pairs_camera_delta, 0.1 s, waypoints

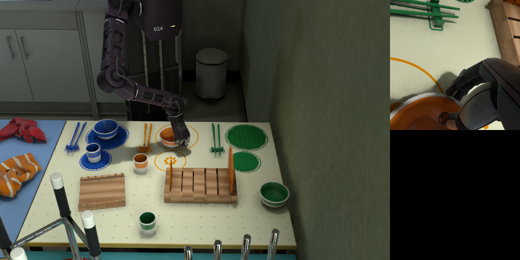R -64 47 1805, -25 58 77, 64 70 -32, 22, tips 13 22 104, 20 56 105, 6 57 105, -8 34 55, -18 32 50. Base. Camera 1177, 1 -79 -61

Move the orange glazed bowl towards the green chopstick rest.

position x=+0 y=+2 z=+2 rotation rx=+0.0 ry=+0.2 rz=+0.1 grip=+1 thumb thumb_x=+0 thumb_y=+0 thumb_z=+0 index index_x=+0 index_y=+0 index_z=+0 middle middle_x=+0 middle_y=+0 middle_z=+0 ring ring_x=+0 ring_y=+0 ring_z=+0 little little_x=+1 little_y=+0 little_z=-1 | base forward=+0 left=+0 turn_left=+0.0
